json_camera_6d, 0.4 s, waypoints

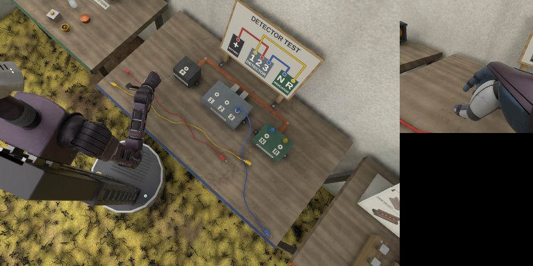R -249 -280 1234, -26 -26 93, 59 -80 -6, 15, tips 12 19 104, 13 59 105, 5 36 62, -8 33 56, -18 33 50. Base. Camera 1204, 1 -27 -96
{"arm": {"position": [-0.249, -0.280, 1.234], "rotation": [-0.761, -0.539, -0.362, 0.595, -0.802, -0.056], "gripper": 0.015, "thumb": [0.012, 0.019, 0.104], "index": [0.013, 0.059, 0.105], "middle": [0.005, 0.036, 0.062], "ring": [-0.008, 0.033, 0.056], "little": [-0.018, 0.033, 0.050]}, "base": [0.000, 0.000, 0.000]}

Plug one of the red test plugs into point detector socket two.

{"arm": {"position": [-0.368, -0.321, 1.295], "rotation": [-0.555, -0.678, -0.483, 0.685, -0.701, 0.197], "gripper": 0.016, "thumb": [0.012, 0.020, 0.104], "index": [0.013, 0.059, 0.105], "middle": [0.005, 0.036, 0.062], "ring": [-0.008, 0.034, 0.055], "little": [-0.017, 0.033, 0.050]}, "base": [0.000, 0.000, 0.000]}
